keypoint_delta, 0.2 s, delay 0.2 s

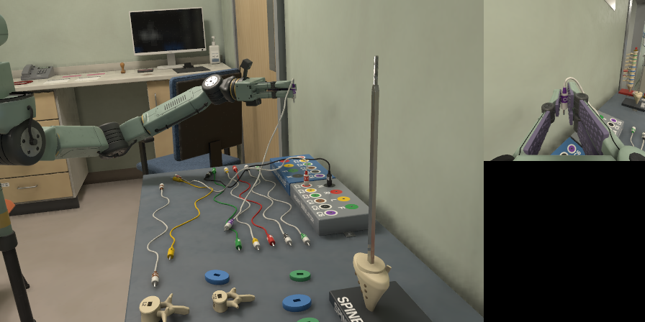R 115 187 1229, 83 -4 -55, -55 5 -84, 11. Base. Camera 1221, -2 30 95, 100 6 0

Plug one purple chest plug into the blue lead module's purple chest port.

R526543437514488543534479557 B500500500
